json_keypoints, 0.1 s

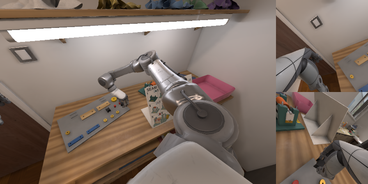R 568 -334 81, 0 0 -100, -93 -37 0, 21, tips 16 33 133, 25 69 135, 7 70 136, -11 64 132. L 635 151 361, 0 0 -100, -100 0 0, 104, tips 9 10 133, 25 -112 135, 6 -113 135, -11 -113 131. Base. Head -44 41. Camera 118 -59 653, 54 -53 -66, -70 -72 0
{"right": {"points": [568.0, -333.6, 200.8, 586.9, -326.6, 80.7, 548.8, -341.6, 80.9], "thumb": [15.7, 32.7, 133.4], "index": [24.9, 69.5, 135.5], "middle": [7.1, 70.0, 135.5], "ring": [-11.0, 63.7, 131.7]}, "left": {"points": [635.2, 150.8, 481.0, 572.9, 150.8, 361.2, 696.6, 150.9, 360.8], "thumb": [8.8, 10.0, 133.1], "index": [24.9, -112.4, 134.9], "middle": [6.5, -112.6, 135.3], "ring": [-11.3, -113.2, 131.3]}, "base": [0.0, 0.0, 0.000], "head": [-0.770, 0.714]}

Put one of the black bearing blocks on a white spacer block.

{"right": {"points": [566.7, -357.9, 247.9, 578.0, -352.5, 127.8, 555.0, -364.2, 127.9], "thumb": [18.8, 63.2, 120.5], "index": [22.4, 48.9, 128.1], "middle": [6.3, 57.0, 130.4], "ring": [-11.1, 64.1, 131.8]}, "left": {"points": [635.1, 151.0, 481.0, 572.9, 150.9, 361.2, 696.6, 151.0, 360.8]}}
